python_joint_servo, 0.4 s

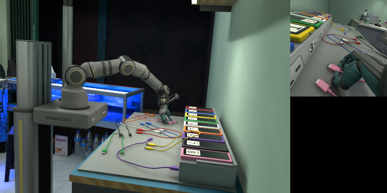R joints -29 70 21 58 123 -86 5, 525 206 858, 48 -15 -87, -38 -92 -5, 5, tips 15 26 90, 15 51 91, 6 36 59. Torso joints 587. Base. Camera 618 -1233 1250, -16 97 -17, 98 17 6
arm.servo_j([-0.500, 1.217, 0.364, 1.015, 2.144, -1.508, 0.087])
arm.gripper.move(0.005)
arm.move_thumb(0.015, 0.026, 0.090)
arm.move_index(0.015, 0.051, 0.091)
arm.move_middle(0.006, 0.036, 0.059)
torso.move(0.587)
base.move(0.000, 0.000, 0.000)

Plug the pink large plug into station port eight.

arm.servo_j([-0.416, 0.955, 0.342, 1.278, 2.181, -1.464, 0.042])
arm.gripper.move(0.001)
arm.move_thumb(0.015, 0.028, 0.090)
arm.move_index(0.016, 0.048, 0.090)
arm.move_middle(0.006, 0.036, 0.054)
